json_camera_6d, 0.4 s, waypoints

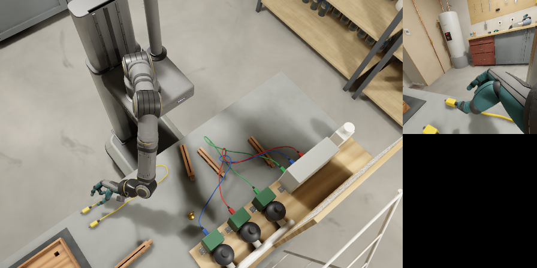R -395 243 1316, -68 69 24, -62 -72 32, 20, tips 13 17 105, 13 62 106, 6 37 62. Base. Camera 1350, 4 -43 -90
{"arm": {"position": [-0.395, 0.243, 1.316], "rotation": [-0.394, -0.072, -0.916, -0.616, -0.720, 0.321], "gripper": 0.020, "thumb": [0.013, 0.017, 0.105], "index": [0.013, 0.062, 0.106], "middle": [0.006, 0.037, 0.062]}, "base": [0.000, 0.000, 0.000]}

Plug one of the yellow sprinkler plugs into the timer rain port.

{"arm": {"position": [-0.418, 0.267, 1.323], "rotation": [-0.401, -0.080, -0.912, -0.601, -0.729, 0.328], "gripper": 0.020, "thumb": [0.013, 0.017, 0.105], "index": [0.013, 0.062, 0.106], "middle": [0.006, 0.037, 0.062]}, "base": [0.000, 0.000, 0.000]}
